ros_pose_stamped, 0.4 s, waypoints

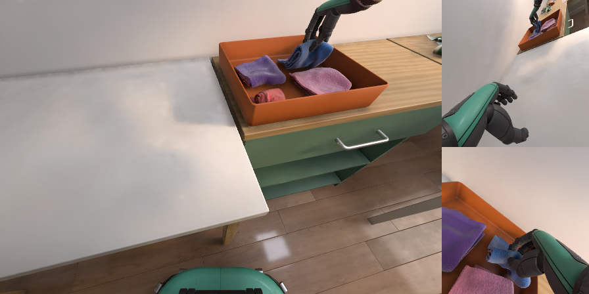R 778 -280 885, 10 2 -99, 97 22 10, 2, tips 20 41 123, 31 57 126, 4 57 126, -12 49 122, -28 51 110. L 415 470 931, 12 -9 -99, -82 55 -15, 66, tips 15 -6 124, 21 -88 125, 4 -88 125, -12 -88 121, -27 -88 110. Base. Head 0 32. Camera 245 0 1087, 59 0 -80, 0 -100 0
right_pose: {position: {x: 0.7779, y: -0.2804, z: 0.8853}, orientation: {x: 0.621, y: 0.782, z: 0.040, w: 0.032}}
right_gripper: {position: 0.0015}
right_thumb: {thumb_x: 0.0195, thumb_y: 0.0405, thumb_z: 0.1232}
right_index: {index_x: 0.0307, index_y: 0.0568, index_z: 0.1262}
right_middle: {middle_x: 0.0043, middle_y: 0.0573, middle_z: 0.1262}
right_ring: {ring_x: -0.0124, ring_y: 0.0495, ring_z: 0.1217}
right_little: {little_x: -0.0279, little_y: 0.0508, little_z: 0.1096}
left_pose: {position: {x: 0.4148, y: 0.4701, z: 0.9313}, orientation: {x: -0.468, y: 0.880, z: -0.068, w: 0.033}}
left_gripper: {position: 0.0661}
left_thumb: {thumb_x: 0.0153, thumb_y: -0.0064, thumb_z: 0.1240}
left_index: {index_x: 0.0207, index_y: -0.0875, index_z: 0.1255}
left_middle: {middle_x: 0.0040, middle_y: -0.0875, middle_z: 0.1254}
left_ring: {ring_x: -0.0123, ring_y: -0.0881, ring_z: 0.1211}
left_little: {little_x: -0.0269, little_y: -0.0876, little_z: 0.1097}
base: {forward: 0.0000, left: 0.0000, turn_left: 0.000}
head: {pan: -0.001, tilt: 0.559}

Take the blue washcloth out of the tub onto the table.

right_pose: {position: {x: 0.7982, y: -0.2778, z: 0.9088}, orientation: {x: 0.620, y: 0.776, z: 0.090, w: 0.075}}
right_gripper: {position: 0.0000}
right_thumb: {thumb_x: 0.0195, thumb_y: 0.0709, thumb_z: 0.1075}
right_index: {index_x: 0.0195, index_y: 0.0345, index_z: 0.1163}
right_middle: {middle_x: 0.0048, middle_y: 0.0460, middle_z: 0.1207}
right_ring: {ring_x: -0.0124, ring_y: 0.0485, ring_z: 0.1217}
right_little: {little_x: -0.0279, little_y: 0.0513, little_z: 0.1096}
left_pose: {position: {x: 0.4147, y: 0.4702, z: 0.9313}, orientation: {x: -0.468, y: 0.880, z: -0.068, w: 0.033}}
left_gripper: {position: 0.0658}
left_thumb: {thumb_x: 0.0153, thumb_y: -0.0068, thumb_z: 0.1240}
left_index: {index_x: 0.0206, index_y: -0.0876, index_z: 0.1251}
left_middle: {middle_x: 0.0036, middle_y: -0.0874, middle_z: 0.1252}
left_little: {little_x: -0.0278, little_y: -0.0889, little_z: 0.1099}
base: {forward: -0.0001, left: 0.0000, turn_left: 0.000}
